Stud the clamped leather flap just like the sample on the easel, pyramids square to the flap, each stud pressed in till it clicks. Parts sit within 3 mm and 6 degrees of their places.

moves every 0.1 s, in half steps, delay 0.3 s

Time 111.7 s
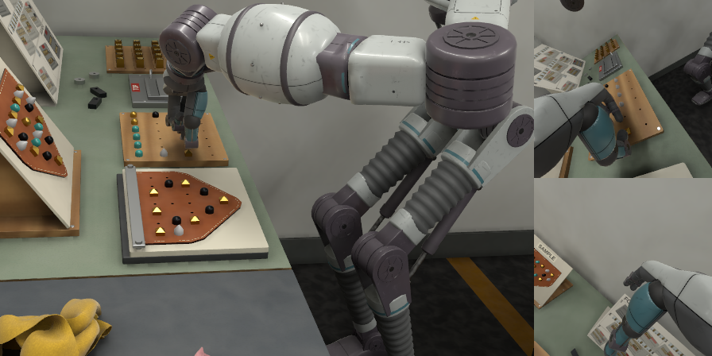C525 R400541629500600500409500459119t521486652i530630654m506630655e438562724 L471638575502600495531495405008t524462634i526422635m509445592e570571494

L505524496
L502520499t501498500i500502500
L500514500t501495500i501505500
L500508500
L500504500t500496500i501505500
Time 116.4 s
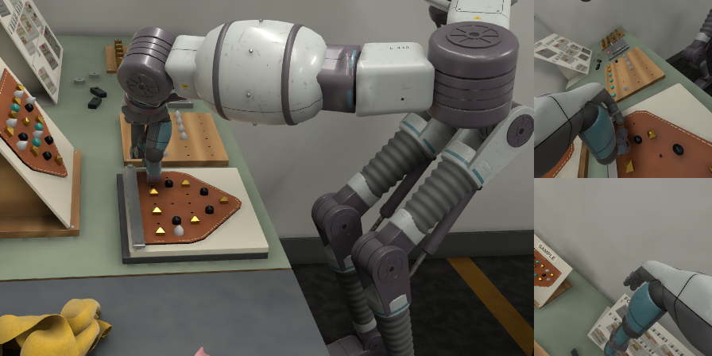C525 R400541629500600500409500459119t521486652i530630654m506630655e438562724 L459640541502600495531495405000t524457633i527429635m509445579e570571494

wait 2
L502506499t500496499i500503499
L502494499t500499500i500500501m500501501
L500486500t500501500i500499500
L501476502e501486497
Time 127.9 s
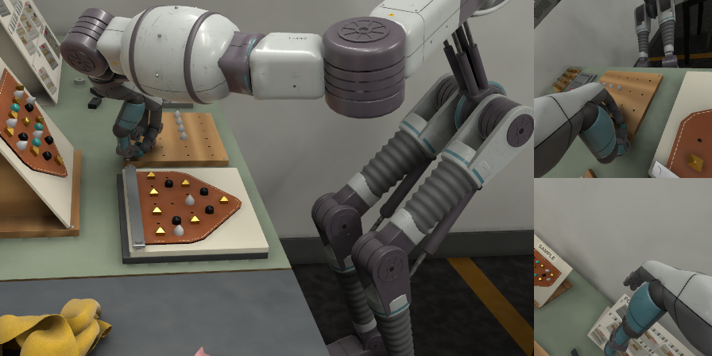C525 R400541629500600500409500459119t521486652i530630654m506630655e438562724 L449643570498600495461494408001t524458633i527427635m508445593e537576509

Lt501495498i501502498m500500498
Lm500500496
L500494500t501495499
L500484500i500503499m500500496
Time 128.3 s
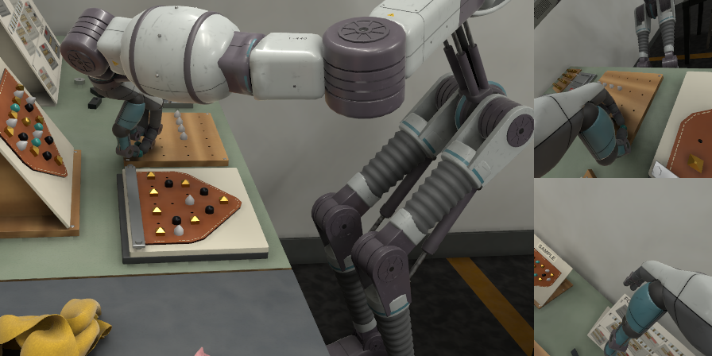C525 R400541629500600500409500459119t521486652i530630654m506630655e438562724 L450643571498600495461494408001t524459633i527431635m508445593e537576509

L506468492t501495498i500504498m500500496
L516450476t501494498i501505498m500500496
L529446451e539468469
L545458428502502499500t501493497i501506497m500500496e557472461
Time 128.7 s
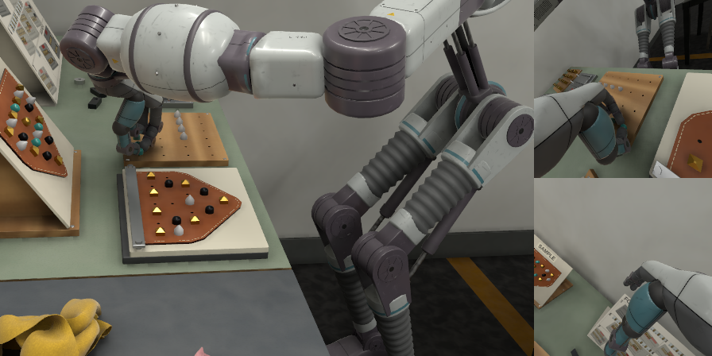C525 R399541629500600500409500459119t521486652i530630654m506630655e438562724 L450641570498600495461494408000t524458633i527430635m508445588e537575508

L556476409t501493497i501507497e571480459
L560490402t501492496i501508496m500500496e578486461
L559500400e577488466
L562504401m500499497e578492469
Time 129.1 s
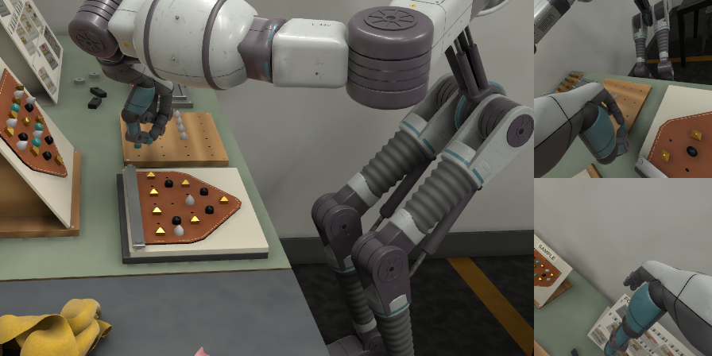C525 R400541629500600500409500459119t521486652i530630654m506630655e438562724 L455633562497600495461494408000t524457633i528430636m508445584e544570503

L557504407500500500500e570490474
L550506418e561490479
L537512438
L522518464
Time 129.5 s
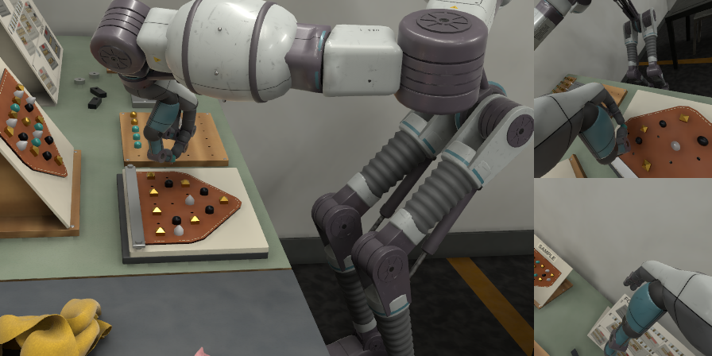C525 R400541629500600500409500459119t521486652i530630654m506630655e438562724 L467632542497600496460495408000t524457633i527430636m508445580e560568496

L508518485
L501514496
hold
hold
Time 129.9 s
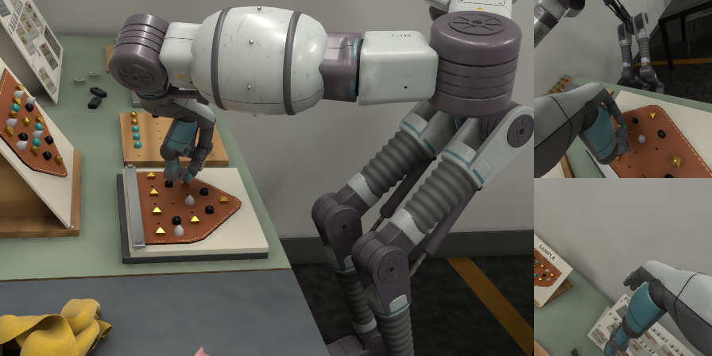C525 R400540629500600500409500459119t521486652i530630654m506630655e438562724 L475634529497600496460495408000t524457633i527430636m508444579e570567493

L500500500
hold
L500502500
hold
hold
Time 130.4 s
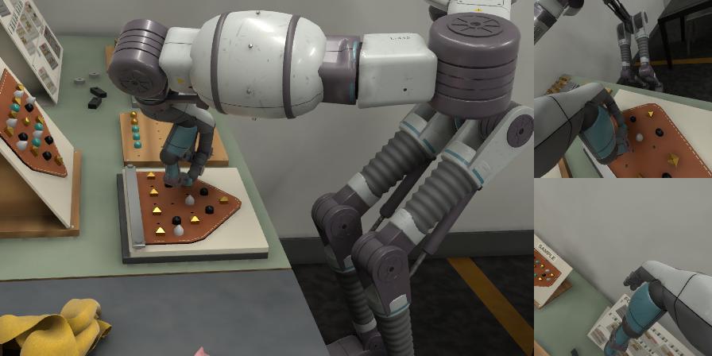C525 R400540629500600500409500459119t521486652i530630654m506630655e438562724 L475636529497600496460495408000t524457633i527430636m508444579e570568493

hold
L501506502
L501512502
L501514502
L500510500
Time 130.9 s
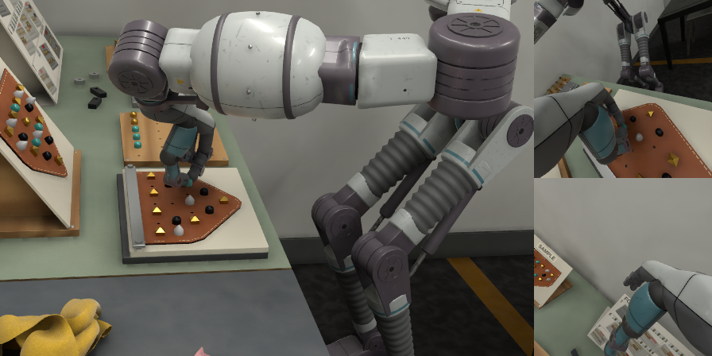C525 R400541629500600500409500459119t521486652i530630654m506630655e438562724 L475636529497600496460495408000t524457633i527430636m508444579e570568493

L500510500
L500508500
hold
hold
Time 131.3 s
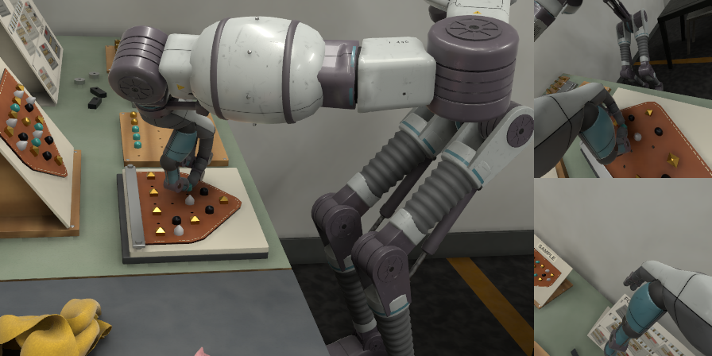C525 R400541629500600500409500459119t521486652i530630654m506630655e438562724 L475638529497600496460495408000t524457633i527430636m508444579e570569493

hold
L500508500
L500514500
L500520500
L500520500
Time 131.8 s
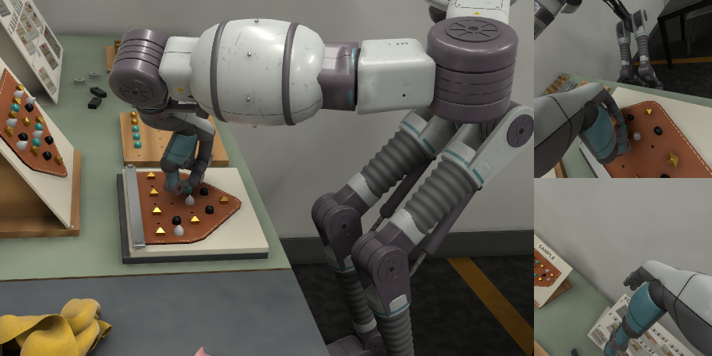C525 R400541629500600500409500459119t521486652i530630654m506630655e438562724 L475639529497600496460495408000t524457633i527430636m508444579e569569493

L500520500
hold
hold
L500506500t500495499i500504499
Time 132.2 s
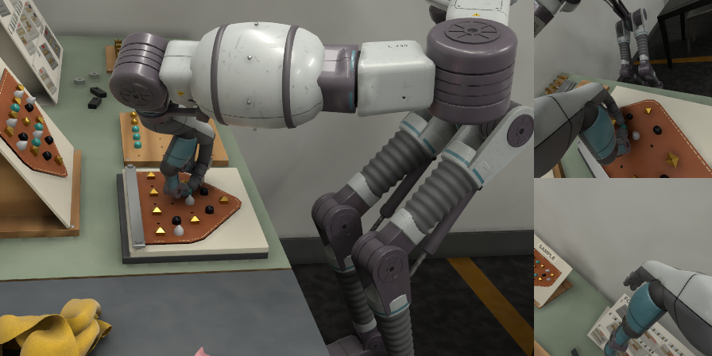C525 R400540629500600500409500459119t521486652i530630654m506630655e438562724 L475641529497600495460495408001t524458633i527430634m508444579e569570494

L500494500t500500501i500501500
L500484500t500501500i500499500e499488498
L497474503
L489464520t500502499i500498499
L479460542t500505500i499493500m500501506
L462466568t500503501i499493501m500502509
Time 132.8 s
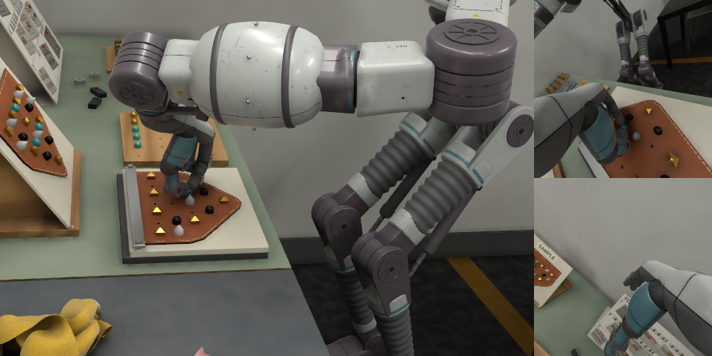C525 R399541629500600500409500459119t521486652i530630654m506630655e438562724 L475640529498600496460495408001t524459633i527431635m508444579e569570493

L452480588t500501501i499494501m500502509e439500519
L447494598m500500507e428504524
L447498598m500499505e427508529
L447500598e427512533
